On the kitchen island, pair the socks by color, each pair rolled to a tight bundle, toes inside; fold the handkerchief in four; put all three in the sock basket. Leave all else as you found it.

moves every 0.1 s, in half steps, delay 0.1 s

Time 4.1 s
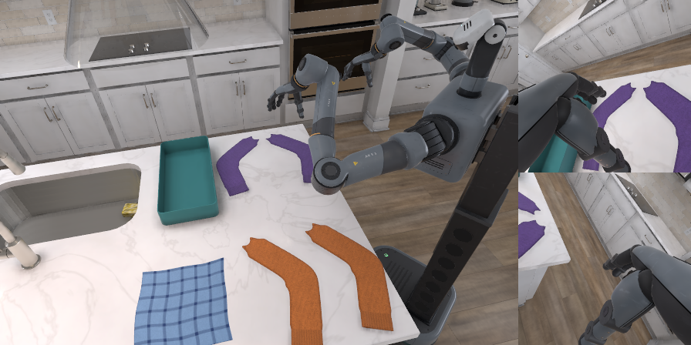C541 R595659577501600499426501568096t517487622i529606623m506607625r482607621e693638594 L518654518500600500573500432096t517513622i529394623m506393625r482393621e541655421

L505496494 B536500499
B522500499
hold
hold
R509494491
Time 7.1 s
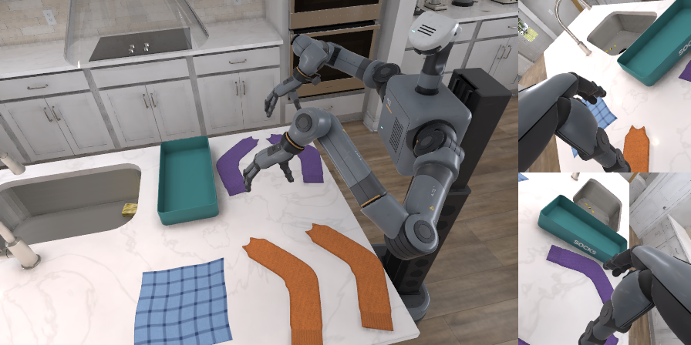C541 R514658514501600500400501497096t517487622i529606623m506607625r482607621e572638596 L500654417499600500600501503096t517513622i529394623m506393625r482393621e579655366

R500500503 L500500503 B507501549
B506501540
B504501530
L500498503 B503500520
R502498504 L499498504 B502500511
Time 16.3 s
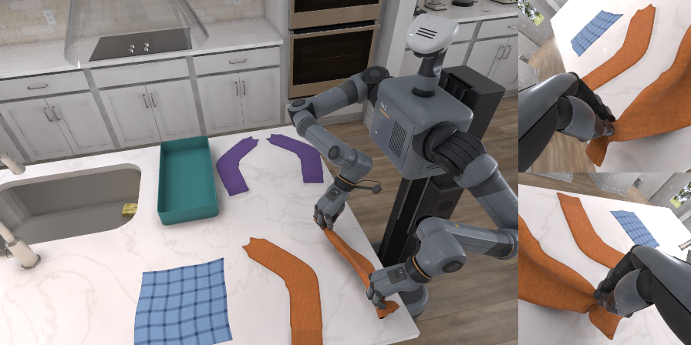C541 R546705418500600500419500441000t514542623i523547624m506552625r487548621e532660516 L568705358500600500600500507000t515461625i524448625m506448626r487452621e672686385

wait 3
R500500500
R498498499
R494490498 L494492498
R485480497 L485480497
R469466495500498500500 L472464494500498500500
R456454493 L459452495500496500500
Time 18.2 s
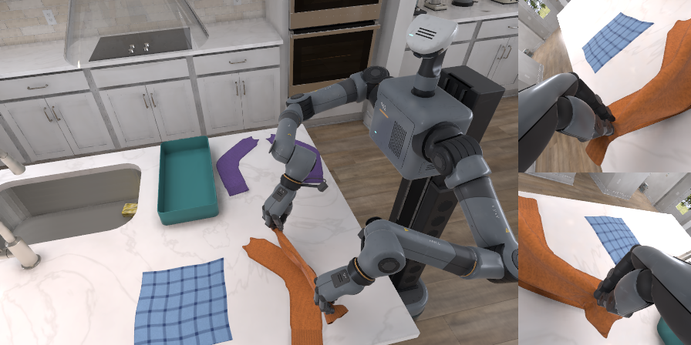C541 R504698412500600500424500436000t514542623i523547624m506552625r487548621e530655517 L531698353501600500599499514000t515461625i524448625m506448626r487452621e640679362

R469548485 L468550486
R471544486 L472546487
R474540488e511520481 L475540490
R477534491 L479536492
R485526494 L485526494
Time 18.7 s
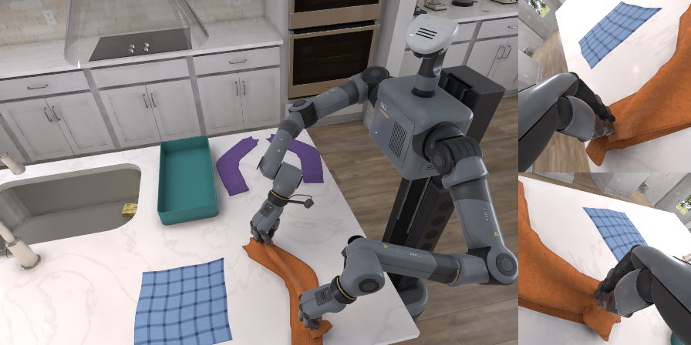C541 R495711408500600500424500435000t514542623i523547624m506552625r487548621e533659511 L523711349500600500599500514000t515461625i524448625m506448626r487452621e634682363

R491518496 L489518495
R494508498500500500500
L500502500
hold
hold
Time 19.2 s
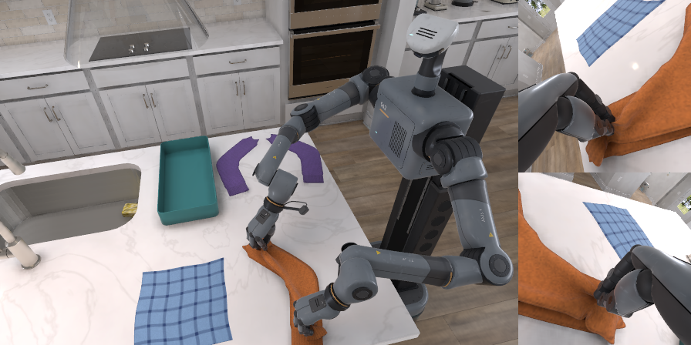C541 R492715407500600500424500435000t514542623i523547624m506552625r487548621e534661509 L520715347500600500599500514000t515461625i524448625m506448626r487452621e631683364

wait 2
L500498500i498522490m500513493
R502496501t505520491i499492497m500496497r500505501 Lt505473487i499513494m500506495r500495500
R502494501t503498499i501509501m500509499r499514501 L500494500t502497497i501495500m500492499r499487501
R500492500t502482501i502523502m500513500r498525502 L500492500t501515499i502483500m500484500r498479500
R500492500t502477501m500518500r498518500 L500492500t502520500i502482500m500481500
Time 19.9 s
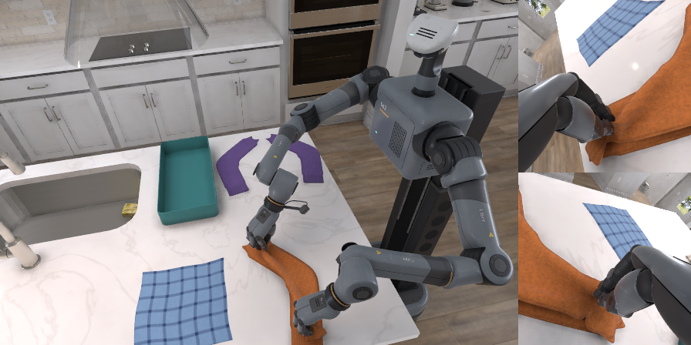C541 R493714407500600500424500435000t515543622i524550625m506554624r487553621e534660509 L520714347500600500599500514000t515460624i524447625m506446625r487447622e631683364

R500492500i501515500r499510499 L500492500t501520500i502484499m500486499r499492499
R500492500t501492500i501507499 L500492500t500509500i501493499m500494499r499494500
R500492500t500498500 L500490500t500502500
R500488500r500501500 L500486500r500497500
R502482501 L500480500t500499500i500501500
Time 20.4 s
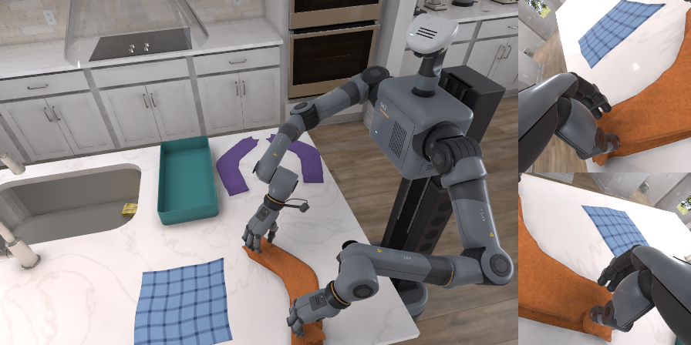C541 R493712407500600500424500435035t517521623i526572625m506572624r485572621e534659509 L520712347500600500599500514036t517480624i526427624m506427624r485429621e631682363

R502468501 L500470500
R500454500 L499456502
R500442500 L500442503
R500440503 L500436500
R502446501 L500446500
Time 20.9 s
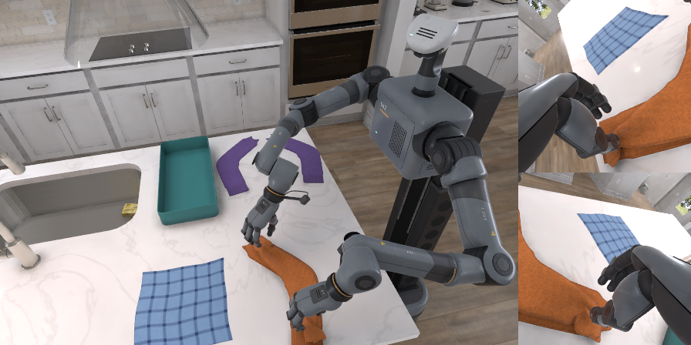C541 R493702407500600500424500435035t517521623i526572625m506572624r485572621e532655510 L520702348500600500599500514035t517479624i526428624m506427624r485428621e630679361

R500462500 L500462500
R500480500 L500480500
hold
R500498500
Re501506498
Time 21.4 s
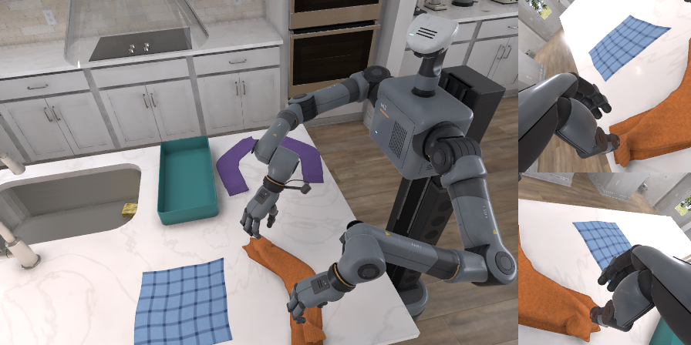C541 R493694407500600500424500435035t517521623i526573625m506572624r485572621e532651510 L520694347500600500599500514035t517479624i526428624m506427624r485428621e628676359

hold
hold
hold
R502502501498500499500
R506502499496502495500
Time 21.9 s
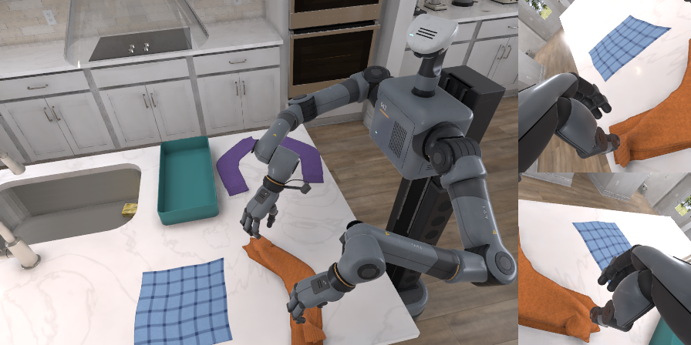C541 R493693407500600500424500435035t517521623i526573625m506572624r485572621e532651510 L520694347500600500599500514035t517479624i526428624m506427624r485428621e628676359

R508504499494502491500
R514504498491504489500
R518504496487506483500e498504513
R524504495485506477500e498506513
R528504496481508471500e497510518
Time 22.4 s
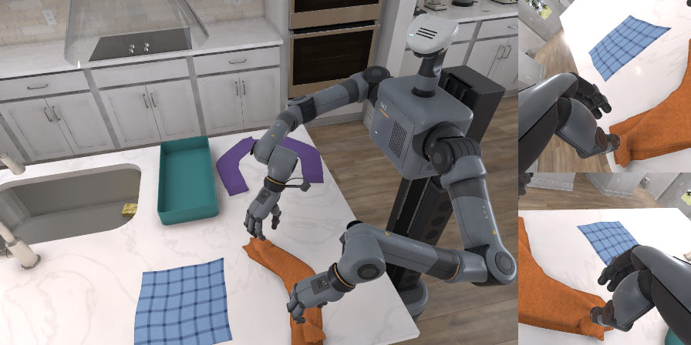C541 R497694406511599492422504438035t517521623i526573625m506572624r485572621e531653511 L520694347500600500599500514035t517479624i526428624m506427624r485428621e628676359

R534502495479510468500e499518519
R536498494477512464500e499518522
R539492491473514458500e500520524
R541484491471514454500e501524526
R543476489469514450500e501524526
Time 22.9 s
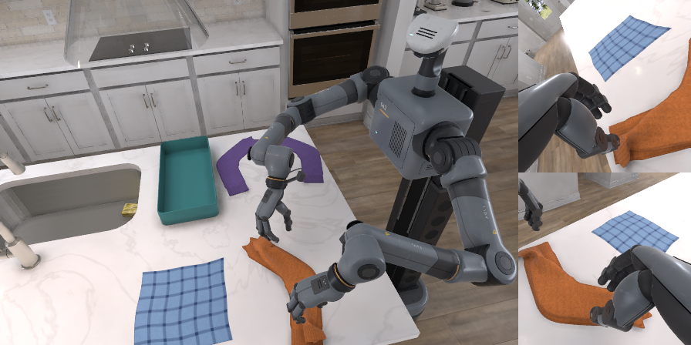C541 R507693403541585468419518445035t517521623i526573625m506572624r485572621e531657517 L520694347500600500599500514035t517479624i526428624m506427624r485428621e628676359

R541464488467514446500e503524527
R540452489465516443500e504528528
R533440492462516440500e507532527
R524430495460516436500e510534527
R512422501461518432500e510532527
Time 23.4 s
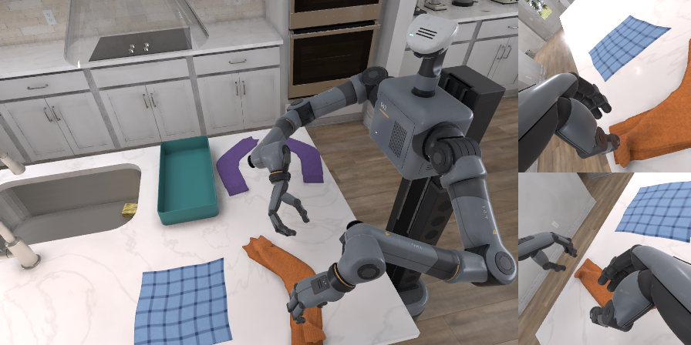C541 R518679399568540439427542446035t517521623i526573625m506572624r485572621e532664524 L520694347500600500599500514035t517479624i526428624m506427624r485428621e628676359

R497418508459520428500e512534528
R480418518458520425500e516538529
R460422528462522420500e519540529
R442432539462524416500e520540530
R425444549465524413500e522540531
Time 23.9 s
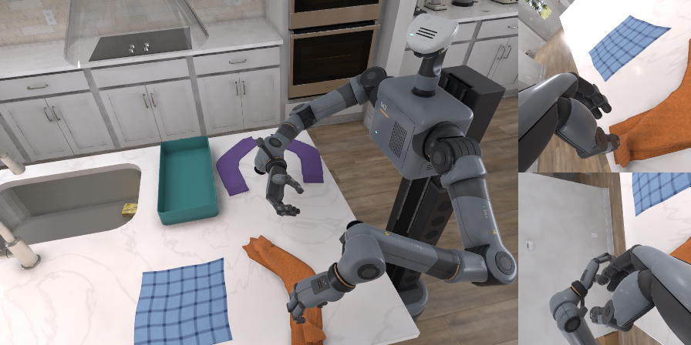C541 R513654403556467424454564438035t517521623i526573625m506572624r485572621e535673532 L520694347500600500599500514035t517479624i526428624m506427624r485428621e628676359

R413464558467524409500e524538532
R404486564468524405500e525538533
R397512571469524403500e530538534
R396536578470524402500e533540534
R399560585472522398500e539542535
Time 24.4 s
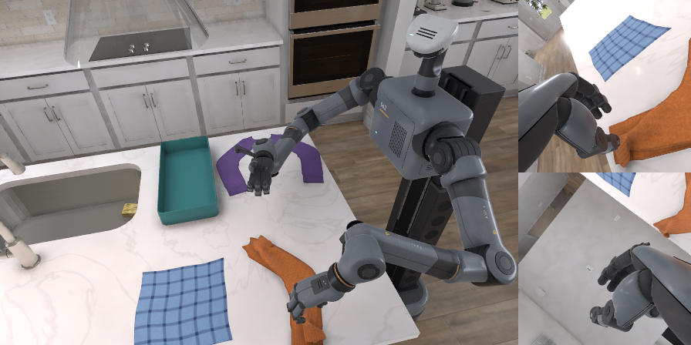C541 R485649421487425436499565424035t517521623i526573625m506572624r485572621e541683541 L520694347500600500599500514035t517479624i526428624m506427624r485428621e628676359

R406584595472522398500e545544537
R419602612471526400500e557548544
R436612636472528403500
R459602655474528417500
R477586671479530433500e597550553
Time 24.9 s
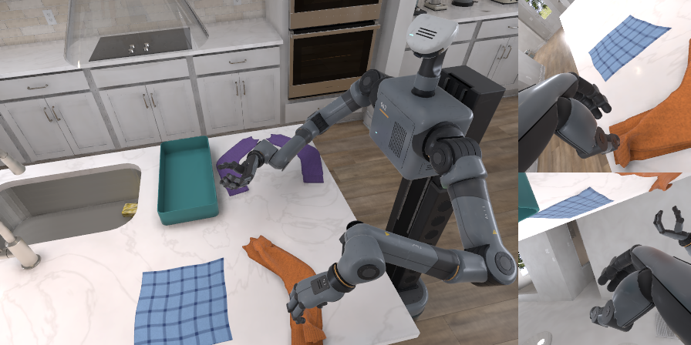C541 R461676452416459464525529408035t517521623i526573625m506572624r485572621e555694553 L520694347500600500599500514035t517479624i526428624m506427624r485428621e628676359

R490572683484532441500e604542551
R505568694483530438500e604528554
R519568709477532429500e601512561
R537562705470532422500e595496564
R549550681466534421500e579484558
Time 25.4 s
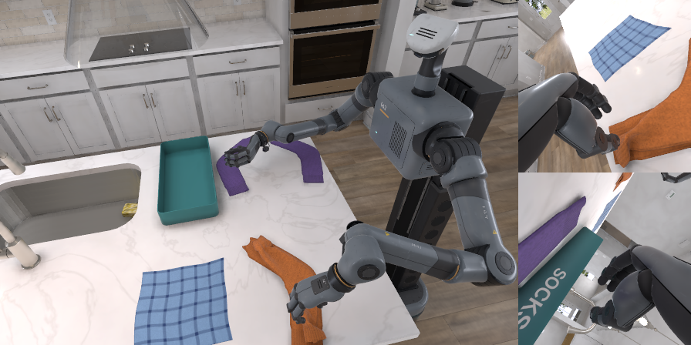C541 R461698505402516493507499400035t517521623i526573625m506572624r485572621e581702570 L520694347500600500599500514035t517479624i526428624m506427624r485428621e628676359

R553532648467534426500e562478550
R555520622469534433500e550474544
R556510603472534440500e543472539
R557502588473534446500e537470537
R558496577475536450500e533468534
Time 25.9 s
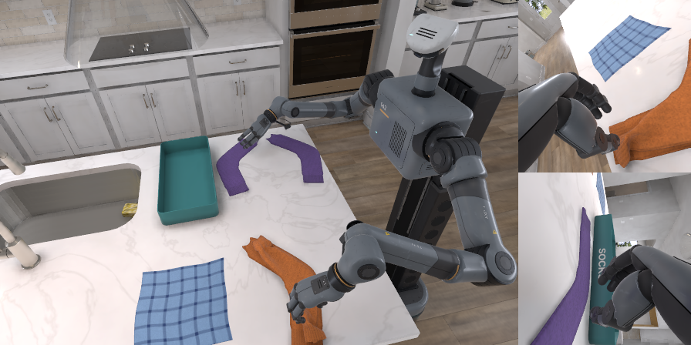C541 R478707540431572506468477408035t517521623i526573625m506572624r485572621e598696584 L520694347500600500599500514035t517479624i526428624m506427624r485428621e628676359

R555490567478536452500e529466531
R552486558482534457500e524468528
R549484548484532461500e521468525
R548484540486530465500e521470522
R543482533488528469500e518472520
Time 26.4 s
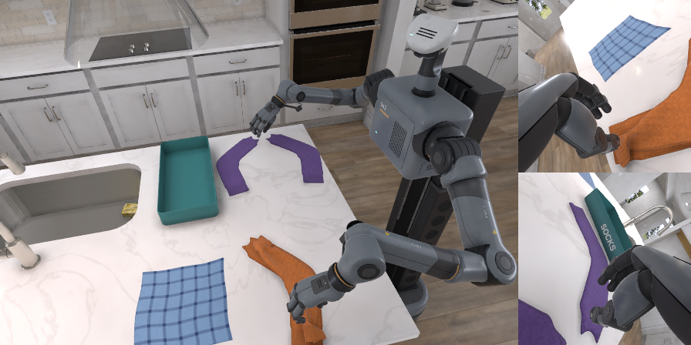C541 R494705556467594506433481428035t517521623i526573625m506572624r485572621e607687592 L520694347500600500599500514035t517479624i526428624m506427624r485428621e628676359

R540484529490528473500e516472519
R537484524490526476500e515474516
R530486520492522480500e511478513
R527486514496520482500e507480510
R523488512496516485500e506482509
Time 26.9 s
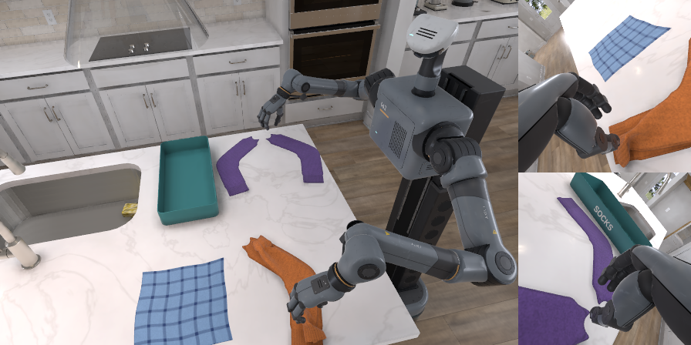C541 R505701563491600502415493448035t517521623i526573625m506572624r485572621e611681596 L520694347500600500599500514035t517479624i526428624m506427624r485428621e628676359

R517490510497512488500e505488506
R513494507497510490500e504490505
R509494504499508494500e502492504
Re503496502
hold
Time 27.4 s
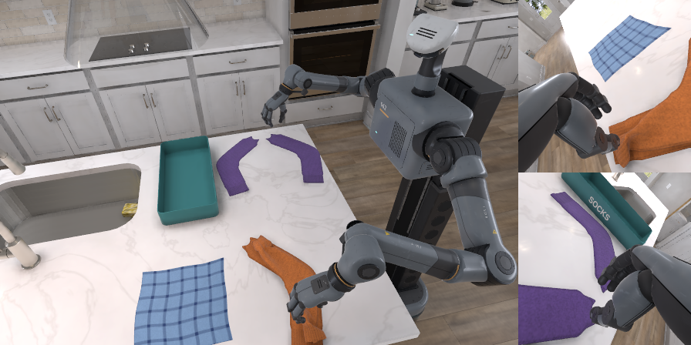C541 R509699565500600500410500457035t517521623i526573625m506572624r485572621e613677598 L520694348500600500599500514035t517479624i526428624m506427624r485428621e628676359

hold
hold
L498500503
L493502517504498501500
L483506537510498500500
L472510559517498497500
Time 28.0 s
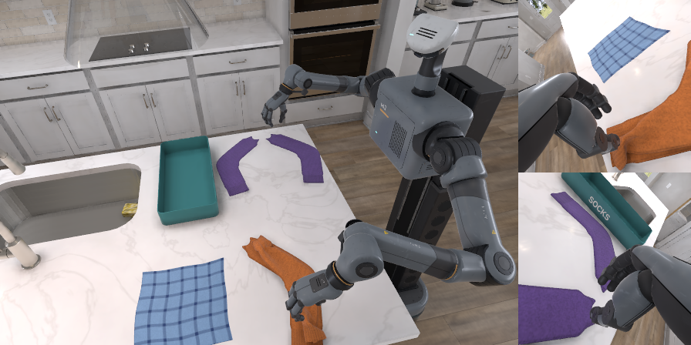C541 R509699565500600500410500457035t517521623i526573625m506572624r485572621e613677598 L519694350500600502599500515035t517479624i526428624m506427624r485428621e628677360

L462512583521496495500
L453510609524496495500
L448504633527496493500
L448498657531498491500e425514522
L452490678531498488500e417508526
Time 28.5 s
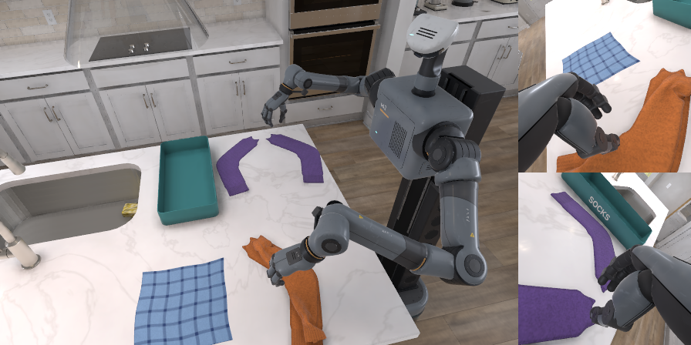C541 R509698565500600500410500457035t517521623i526573625m506572624r485572621e613677598 L507696379505597524598491517035t517479624i526428624m506427624r485428621e615681363

L461484694526498484500e408504535
L473476710522500484500e401496541
L490470718516502482500e397486546
L512468719510500480500e396476555
L532470711503500482500e399464560
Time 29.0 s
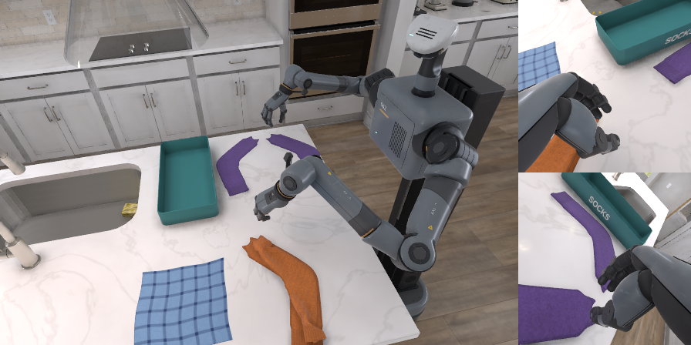C541 R509699565500600500410500457035t517521623i526573625m506572624r485572621e613677598 L501690436520588543595472513035t517479624i526428624m506427624r485428621e589681373

L552476701495498486500e405454567
L569484681487496488500e411446571
L579494656480494493500e419438574
L582506632476492500500e429434577
L582518602474492506500e443434575
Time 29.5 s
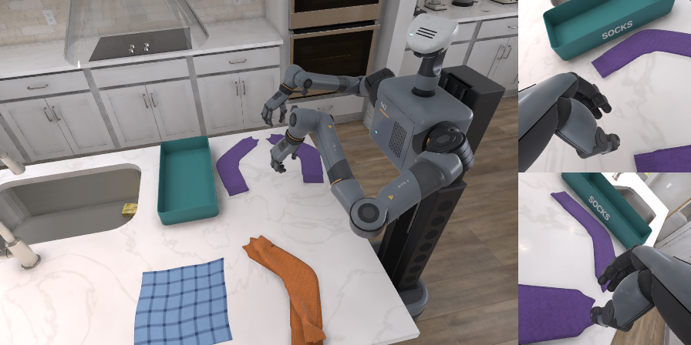C541 R509699565500600500410500457035t517521623i526573625m506572624r485572621e613677598 L518686485529590533591464521035t517479624i526428624m506427624r485428621e563667392

L576524575473490510500e455434569
L567528551474488516500e465436569
L555528533474488518500e474442563
L544526517479490519500e482446556
L532524506481492519500e488454543
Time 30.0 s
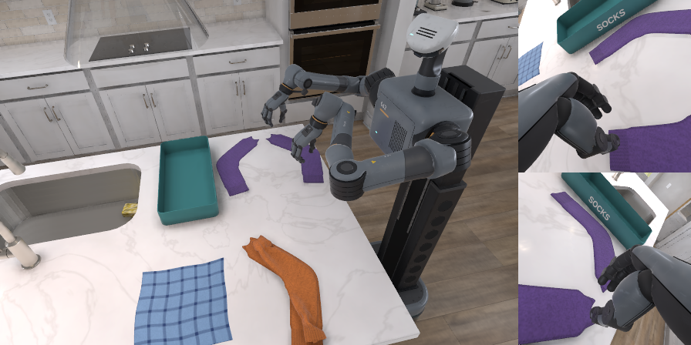C541 R509699565500600500410500457035t517521623i526573625m506572624r485572621e613677598 L536694500514598511591483537035t517479624i526428624m506427624r485428621e551650411

L523520499485492517500e493464537
L517516497489494515500e495470534
L510510497493496510500e498482520
L504504498496498505500e498488513
Le499498504
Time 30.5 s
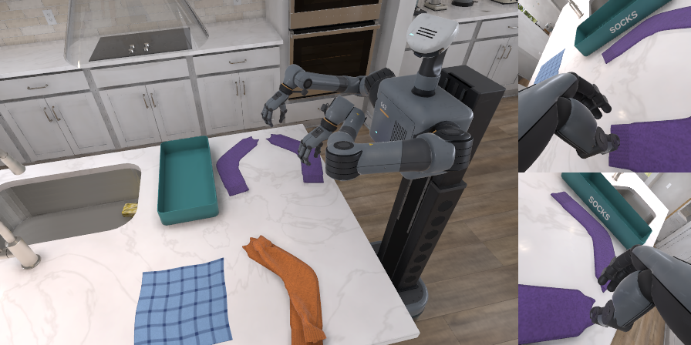C541 R509699565500600500410500457035t517521623i526573625m506572624r485572621e613677598 L540699499500600500590500543035t517479624i526428624m506427624r485428621e549640420

hold
hold
R501512498 L502510497e499498502
R501526496 L505524494e498488499
R501542491498500499500 L507540490500502500500e500478503
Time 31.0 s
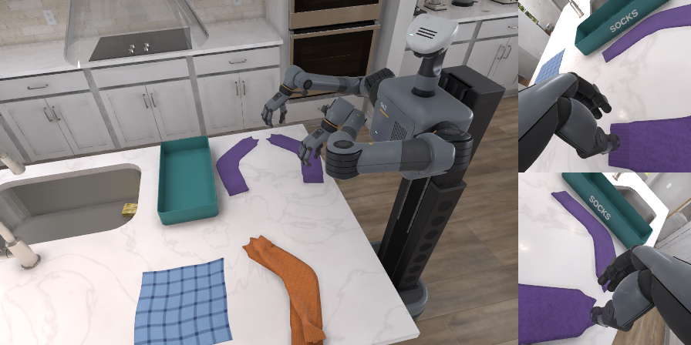C541 R509700564500600500410500457035t517521623i526573625m506572624r485572621e613677598 L541700499500600500590500543035t517479624i526428624m506427624r485428621e549640421

R501556488 L508554489e500470507
R499562492 L507558490e501490513
R499560494 L506556492e500510510
R500550497 L502546497500500500500
R500540497 L501536498
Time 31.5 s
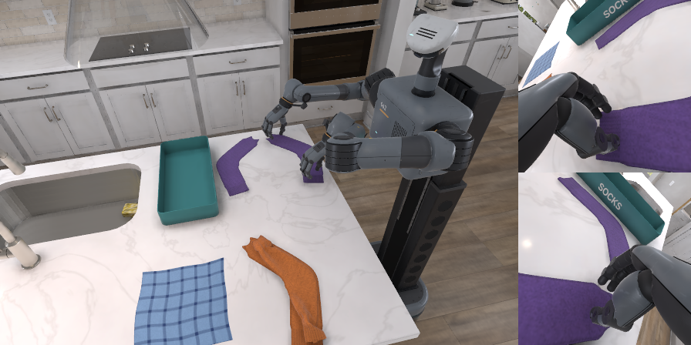C541 R509715562501600500410500457035t517521623i526573625m506572624r485572621e615681596 L542715496500600500590500543035t517479624i526428624m506427624r485428621e549637423

R500526500 L501526498
R500514500 L500516500
R501508498 L500506500
hold
Rt501500501m500500501 Li500499500
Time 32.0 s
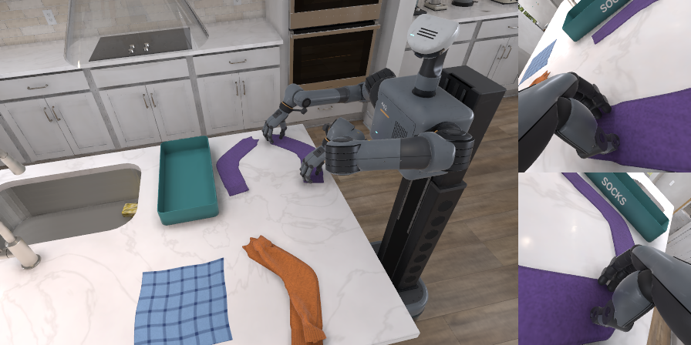C541 R509720562500600500410500457035t516521623i526572625m506572624r485572621e616682595 L543719496500600500590500543034t517479623i526428624m506428624r485428621e549640424

hold
Rt501502501i500497500m500498501r500497500 Lt500498500i500502500m500502500r500503500
Rt501505500i500495500m500495500r500495500 Lt500495500i500504500m500504500r500505500
Rt501506500i500495500m500494500r500495500 Lr500505500
Rt501506500i500495500m500494500r500495500 Lt500496500i500504500m500504500r500505500
Rt500506500i500495500m500495500r500495500 Lt500496500i500504500m500504500r500505500
Rt500506500i499495500m500494500r500495500 Lt500496500i500504500m500504500r500505500
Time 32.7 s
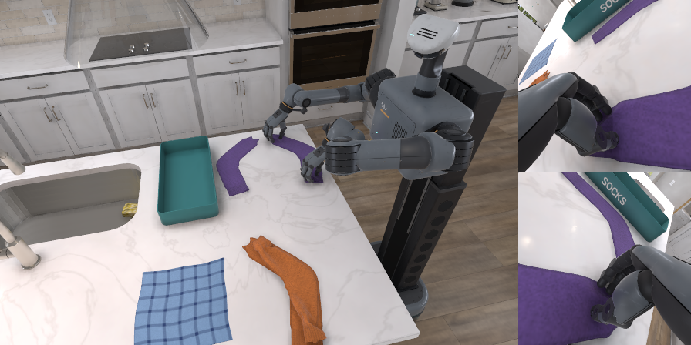C541 R509719562500600500410500457025t516524624i525567625m506566625r486567621e616682595 L543719496500600500590500543027t517475624i525432624m506432624r486433621e549640424

Rt500507500i499494500m500494500r500495500 Lt500496500i500504500m500504500r500506500
Rt501507500i499494500m500494500r500495500 Lt500496500i500504500m500504500r500506500
Rt501507500i499494500m500494500r500495500 Lt500496500i500504500m500504501r501506500
Rt501508500i499494500m500494500r500495500 Lt500495500i500504500m500504501r501506500
Rt500508499i499494499m500494499r500494500 Lt500495500i500504500m500504500r501506500
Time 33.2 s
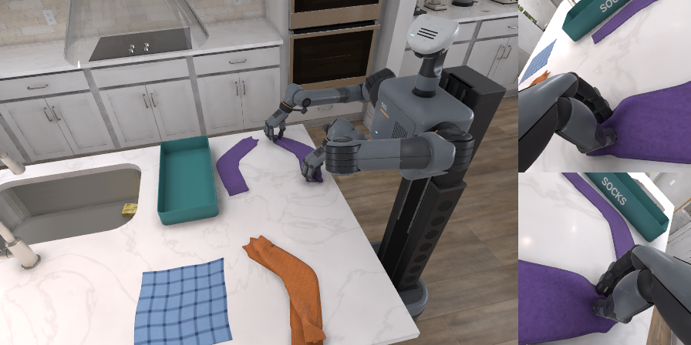C541 R509719562500600500410500457010t516531624i524558625m506557625r486559621e616682595 L543719496500600500590500543015t517470624i525438624m506438624r486442621e549640424

Rt500509499i499493499m500494499r501494500 Lt500495500i500504500m500505500r501506500
Rt500502499i499494499m500494499r501494500 Lt500495500i500504500m500505500r501506499
Rm500495500r501494500 Lt500495500i500504500m500504500
Rt501510497m500498498 Lt500495500i500505500m500505500
Rt503524492i499490496m500495497 Lt500494500i500505500m500505500
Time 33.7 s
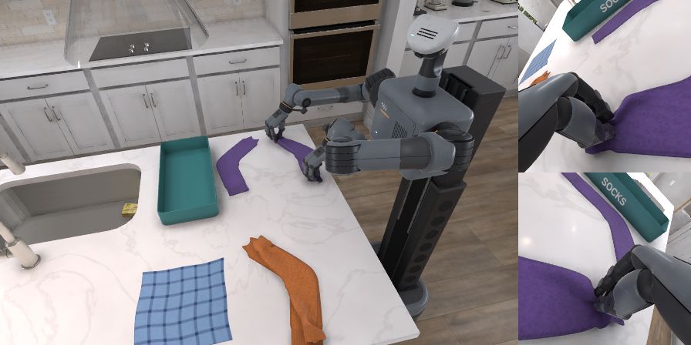C541 R509719562500600500410500457000t516535624i524552625m506550625r487550622e616682595 L543719496500600500590500543002t517463624i524444625m506446624r487451621e549640424

Rt505535485i499484492m500492495 Lt500493500i499506500m500505500r500501500
Rt505537482i498481490 Lt501497499i499507499m500506500
Rm500490494 Lt501488496m500504498
Lt503474490i499514494m500508496
Lt505462483i498519491m500510494
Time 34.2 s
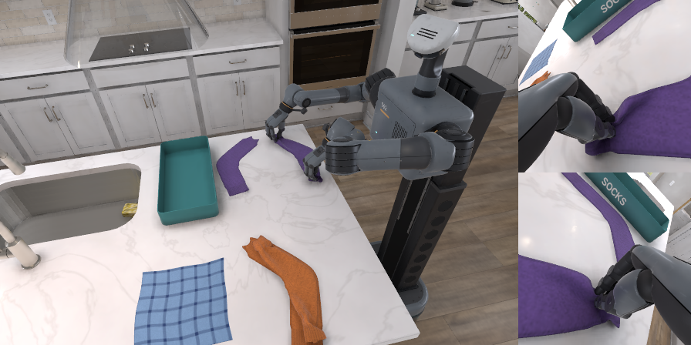C541 R509719562500600500410500457000t516538624i524552625m506551625r487548621e616682595 L542719496500600500590500543000t516464625i524448625m506450626r487452621e549640423

Lt506459481i498521490m500512494
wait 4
R499506502 L499504502
R499500502 L499498502
R500488500 L497486500
R501474498 L497474500i498523489
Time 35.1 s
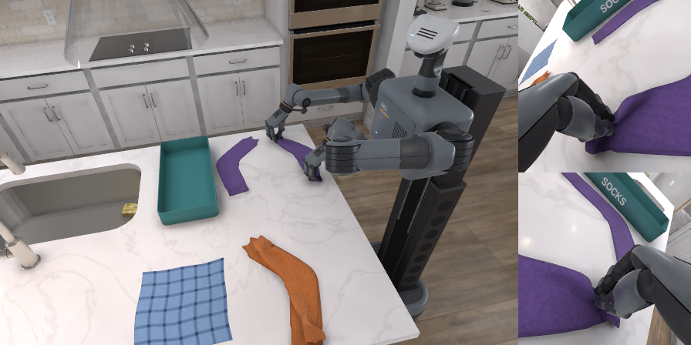C541 R509719562500600500410500457000t516538624i524553625m506552625r487548621e616682595 L543719497500600500590500543000t516461625i524447626m506448626r487453621e549640424

R502456497 L500460503
R504446495 L499448504
R505440494 L496444505e501470496
R505444494 L495446506
R502458494 L496460505
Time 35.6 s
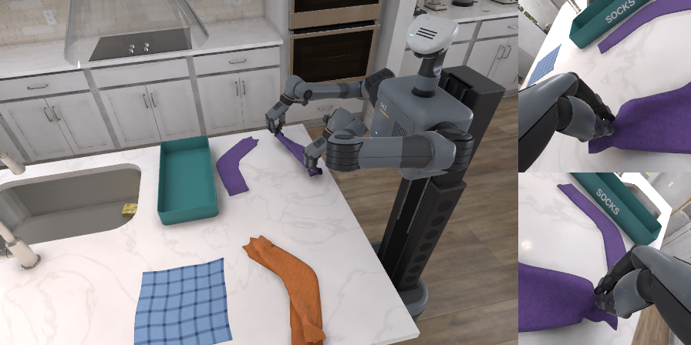C541 R510708561500600500410500457000t516539624i524553625m506552625r487548621e615679596 L542707497500600500590500543000t516461625i524447626m506448626r487453621e549634422

R501472496 L500474503
R501486498 L499486502
R500496500 L500496500
hold
hold
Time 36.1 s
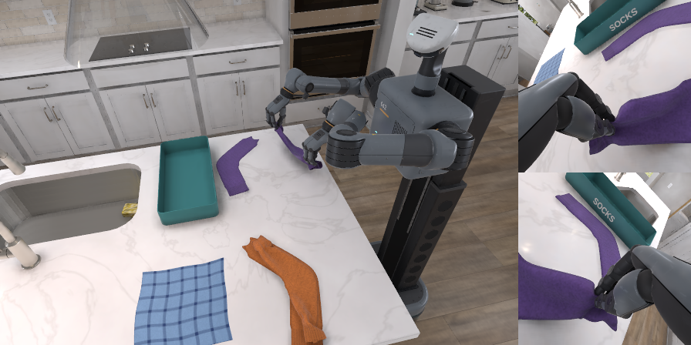C541 R510701560500600500410500457000t516539624i524553625m506552625r487548621e613678597 L542701498500600500590500543000t516461625i524447626m506448626r487453621e549632422

hold
hold
hold
R498490499499504502500 L491490499499502502500
R493478500498506506500 L480480498498506506500
R485464497497510510500 L465464494496510509500
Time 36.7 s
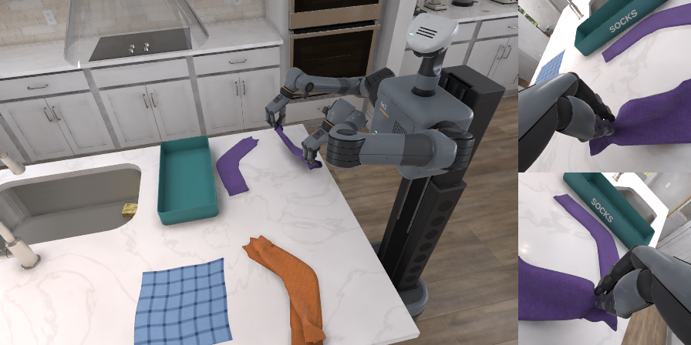C541 R510700560499600499409499458000t516539624i524553625m506552625r487548621e613678597 L540699498499600499591501542000t516461625i524447626m506448626r487453621e549631422

R481452496496514512500 L454450491496514512500
R476442495495514514500 L444442492495516514500
R474442496494516515500 L440444491494516515500e510462480
R467452498495516514500 L431452489495514516500e511464478
R458468499496514512500 L423466491498514513500e509476477
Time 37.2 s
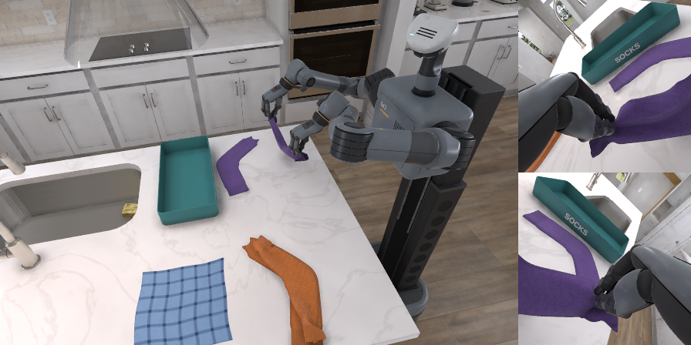C541 R503686559486599496405486471000t516539624i524553625m506552625r487548621e609679597 L526686496486599496595514529000t516461625i524447626m506448626r487453621e551623417

R447484501499514512500 L414484492497514510500e505492479
R438494500500514510500 L404496492499514509500e502502484
R436502500499514509500 L400504492500514510500e501508486
R434502502499514509500 L400504492500514510500e500508490
R436504503499514509500 L401504493501514508500e497514493
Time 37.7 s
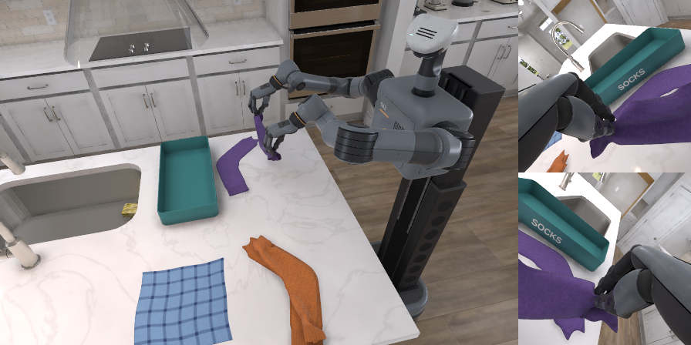C541 R487683560477597496404477484000t516539624i524553625m506552625r487548621e599678597 L500683494477597496596524516000t516461625i524447626m506448626r487453621e552620412

R436502503500514510500 L401504493501514508500e497516498
R434504502500514510500 L400506492500514510500e495520504
R436504500500512510500 L401506493500514510500e494522508
R436502500500512510500 L401506493501514508500e493522513
R436504500499514509500 L403506494501514508500e494526515
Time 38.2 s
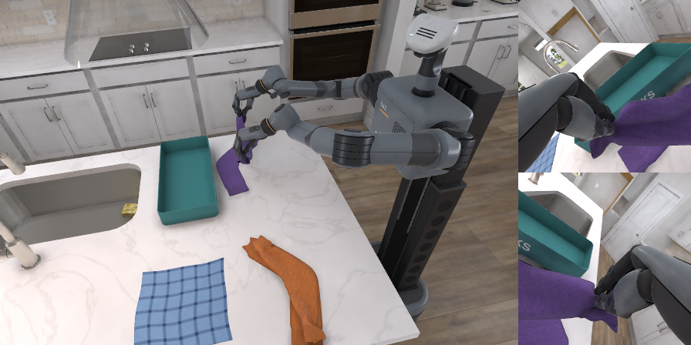C541 R469684560469595500405469496000t516539624i524553625m506552625r487548621e586678595 L473683492469595499595531503000t516461625i524447626m506448626r487453621e551624413

R434502502499514509500 L401504493500514510500e491530526
R436502503500514510500 L401506493500514510500e492532531
R437504501500514510500 L404508492501514508500e492538539
R443508500500512510500 L410510494501512508500e495544544
R458516499499510512500 L432520495501510513500e496546539
